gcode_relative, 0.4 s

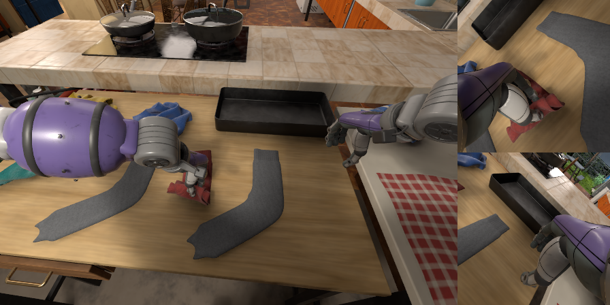R 479 -259 952, 0 0 -100, 98 19 0, 50, tips 15 15 124, 21 79 125, 4 80 125, -13 80 122. L 443 87 849, -23 9 -97, -90 35 25, 11, tips 16 -32 125, 21 -57 126, 4 -58 125, -13 -52 122. Base. Head 0 49. Camera 167 0 1305, 66 0 -75, 0 -100 0

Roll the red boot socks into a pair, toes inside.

T1 G91 G1 X0.0 Y0.0 Z0.0 A0.0 B0.0 C0.0 S49.6
T2 G91 G1 X2.7 Y0.1 Z3.8 A1.8 B5.3 C0.9 S7.3
